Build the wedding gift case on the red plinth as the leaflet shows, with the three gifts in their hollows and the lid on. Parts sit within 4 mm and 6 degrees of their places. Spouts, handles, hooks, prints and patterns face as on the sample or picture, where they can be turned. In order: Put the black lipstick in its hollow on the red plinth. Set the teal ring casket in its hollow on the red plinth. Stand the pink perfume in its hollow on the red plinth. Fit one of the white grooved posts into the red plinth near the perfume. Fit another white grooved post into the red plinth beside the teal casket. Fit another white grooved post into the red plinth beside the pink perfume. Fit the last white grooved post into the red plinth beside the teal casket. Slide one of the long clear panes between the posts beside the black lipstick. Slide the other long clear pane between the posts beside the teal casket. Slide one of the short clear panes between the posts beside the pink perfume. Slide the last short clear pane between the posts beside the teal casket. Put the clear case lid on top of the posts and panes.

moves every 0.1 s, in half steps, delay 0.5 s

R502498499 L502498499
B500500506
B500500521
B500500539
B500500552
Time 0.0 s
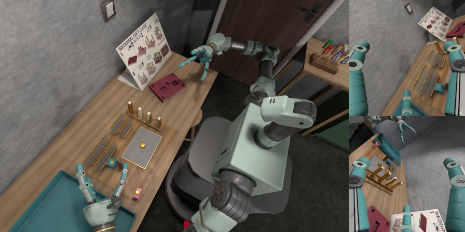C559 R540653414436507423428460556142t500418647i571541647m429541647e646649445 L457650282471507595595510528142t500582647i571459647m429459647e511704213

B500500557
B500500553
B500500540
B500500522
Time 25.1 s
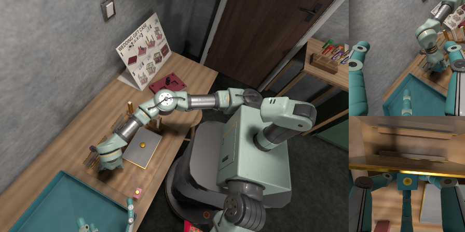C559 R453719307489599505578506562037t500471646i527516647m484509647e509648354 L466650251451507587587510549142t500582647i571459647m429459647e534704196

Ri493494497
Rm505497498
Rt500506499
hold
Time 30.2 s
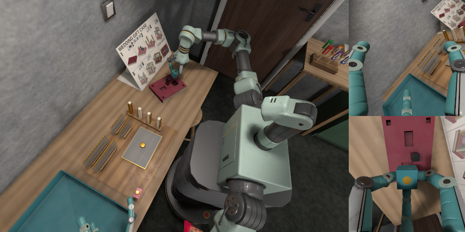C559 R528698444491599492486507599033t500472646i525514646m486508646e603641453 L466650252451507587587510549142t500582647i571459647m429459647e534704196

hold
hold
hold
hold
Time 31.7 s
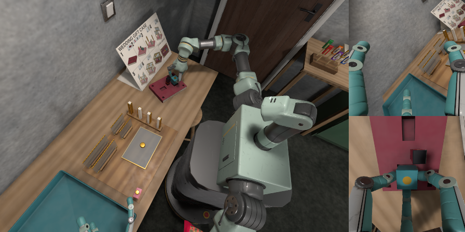C559 R528713445490599492484506599033t500472646i525514646m486508646e604645453 L466650252451507587587510549142t500582647i571459647m429459647e534704196

R502510499
R502514499
R502514499
R502512499
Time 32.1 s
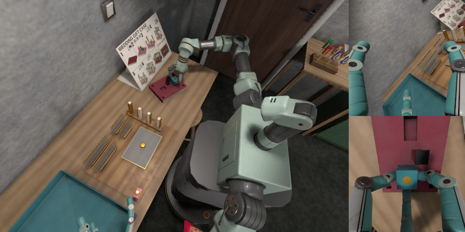C559 R529714445489599490483508598033t500472646i525514646m486508646e605645453 L466650252451507587587510549142t500582647i571459647m429459647e534704196

hold
hold
hold
Rt500505498i495495498
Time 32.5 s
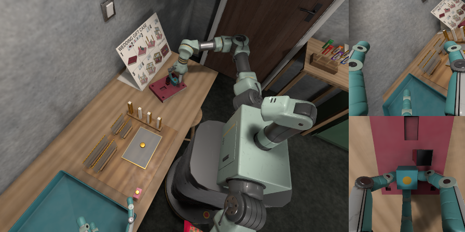C559 R529717445489599490483508598033t500472646i525514646m486508646e605646453 L466650252451507587587510549142t500582647i571459647m429459647e534704196

Rt500502500i498498500m501500500
Rt500499500i501500500m499500500
Rt500498500i502501500m498501500
Rt500497500i503501500m497502500
Rt500496500i504502500m496503500
Rt500492500i506504500m486508500
R502498499t500495500i503502500m486508500
Rt500498500i501501500
hold
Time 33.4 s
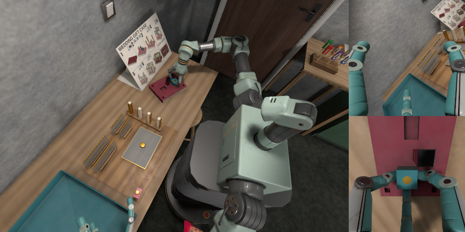C559 R529718445489599490483508598036t500470646i527515646m485508646e605646453 L466650252451507587587510549142t500582647i571459647m429459647e534704196

R502494499
R502478499
R501458497
R499434491498504501500
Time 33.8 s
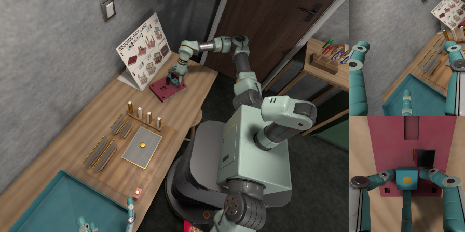C559 R529718445489599490483508598052t500463646i532518646m475514646e605646453 L466650252451507587587510549142t500582647i571459647m429459647e534704196

R497416479497508499500
R490418448492518498500
R482428418489526497500
R476444396486534496500t500504499i495497499m505498499
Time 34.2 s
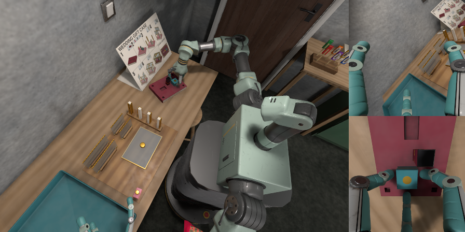C559 R529717445489599490483508598056t500464646i531518646m469517646e605646453 L466650252451507587587510549142t500582647i571459647m429459647e534704196

R473454388485538498500t500500501i499500500m500501500
R474464385484540496500t500503499i496498499m504498499e451468496
R475468387483540494500t500499501i501501501m499501501e446470495
R475470387483538494500e440474493
